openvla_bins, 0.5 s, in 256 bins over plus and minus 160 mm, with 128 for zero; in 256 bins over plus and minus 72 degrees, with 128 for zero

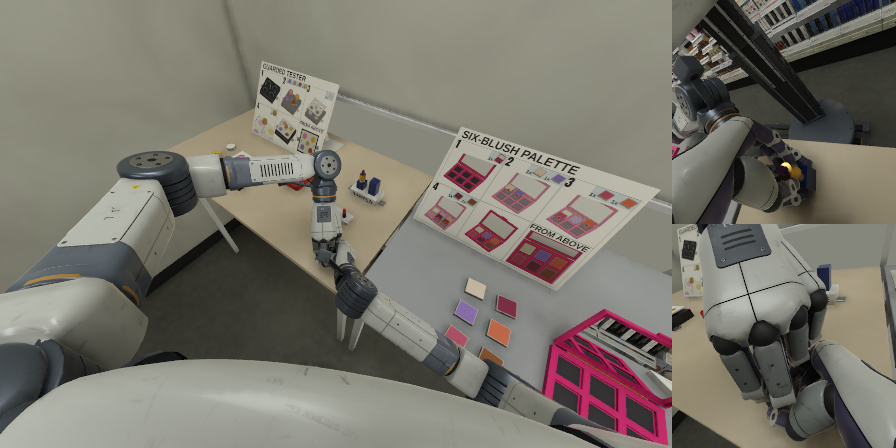R -40 88 663, -64 11 76, 51 -68 53, 13, tips 15 27 124, 15 65 125, 7 45 62, -10 42 56, -22 42 51. L -41 61 629, 1 62 79, -3 -79 62, 14, tips 16 -32 124, 24 -60 125, 7 -61 125, -10 -43 56, -22 -42 51. Base. Head 9 52. Camera 593, 0 -62 -79

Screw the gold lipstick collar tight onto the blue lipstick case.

128 128 128 128 128 128 0 128 128 128 128 128 128 128 128 128 128 128 128 128 128 128 128 128 128 128 105 98 61 128 147 133 129 117 131 128 117 131 128 128 128 128 128 128 128 128 128 128 128
